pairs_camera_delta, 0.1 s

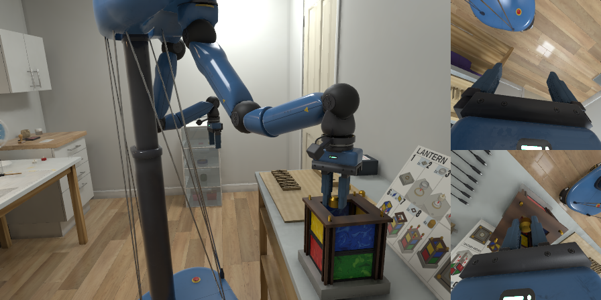R 248 115 688, 4 97 24, -79 -12 61, 24. L -56 -31 1651, 5 97 24, -36 -21 91, 94. Base. Camera 512, -5 -97 -24

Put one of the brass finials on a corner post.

R: position x=-7 y=+6 z=-13 rotation rx=+0.3 ry=+0.8 rz=-0.5 grip=-24 | L: position x=+0 y=+0 z=+1 | base forward=+0 left=+0 turn_left=+0.0
